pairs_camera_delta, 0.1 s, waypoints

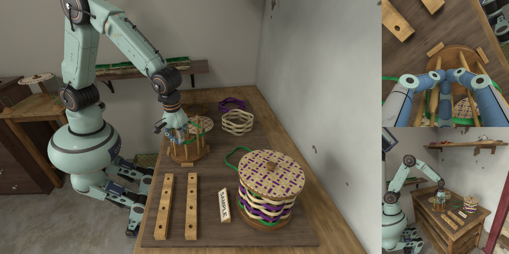R -44 54 733, 12 79 60, -36 -53 77, 1, tips 0 -8 146, 7 4 145, -8 5 146. Base. Camera 591, -9 -82 -56

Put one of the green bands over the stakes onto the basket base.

position x=+4 y=+34 z=+24 rotation rx=+0.2 ry=+0.5 rz=+0.1 grip=-1 thumb thumb_x=-1 thumb_y=+9 thumb_z=-5 index index_x=-9 index_y=+2 index_z=-3 middle middle_x=+15 middle_y=-15 middle_z=-13 | base forward=+0 left=+0 turn_left=+0.0
